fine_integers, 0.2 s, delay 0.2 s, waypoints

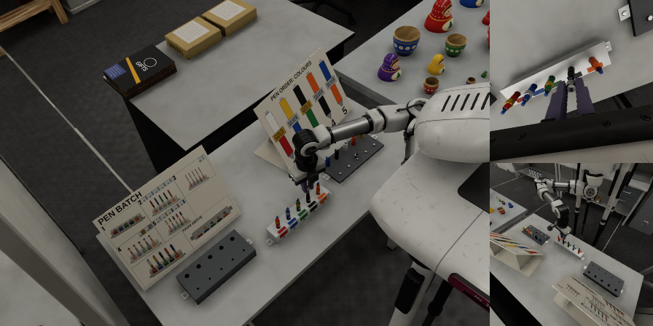R 593 6 131, 0 -1 -100, -23 -97 1, 14. Base. Camera -41 640 1362, 54 -35 -77, -66 -74 -13
59281,624,13103,31139,-3592,20,1427,0,0,0

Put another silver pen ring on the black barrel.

59281,624,11103,31203,-3592,51,0,-30,-26,-1
